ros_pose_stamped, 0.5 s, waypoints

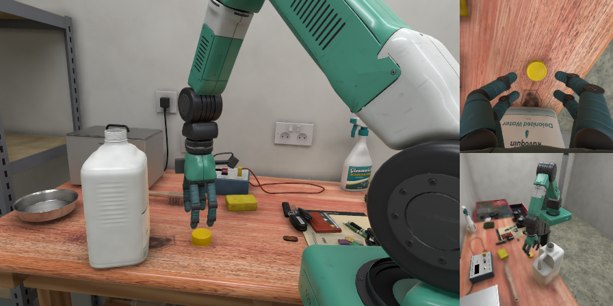R 319 -372 74, 0 0 -100, -29 96 0, 61, tips 18 -39 147, 18 38 147, -18 38 147, -18 -39 147. Camera 269 215 381, -3 -97 -26, -100 2 4
pose: {position: {x: 0.3186, y: -0.3724, z: 0.0744}, orientation: {x: 0.149, y: -0.989, z: -0.001, w: 0.001}}
gripper: {position: 0.0612}
thumb: {thumb_x: 0.0184, thumb_y: -0.0389, thumb_z: 0.1466}
index: {index_x: 0.0184, index_y: 0.0384, index_z: 0.1468}
middle: {middle_x: -0.0184, middle_y: 0.0384, middle_z: 0.1468}
ring: {ring_x: -0.0184, ring_y: -0.0389, ring_z: 0.1467}

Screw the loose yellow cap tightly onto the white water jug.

pose: {position: {x: 0.3115, y: -0.3735, z: 0.0175}, orientation: {x: 0.149, y: -0.989, z: -0.001, w: 0.000}}
gripper: {position: 0.0555}
thumb: {thumb_x: 0.0184, thumb_y: -0.0361, thumb_z: 0.1467}
index: {index_x: 0.0184, index_y: 0.0356, index_z: 0.1468}
middle: {middle_x: -0.0184, middle_y: 0.0356, middle_z: 0.1468}
ring: {ring_x: -0.0184, ring_y: -0.0351, ring_z: 0.1467}
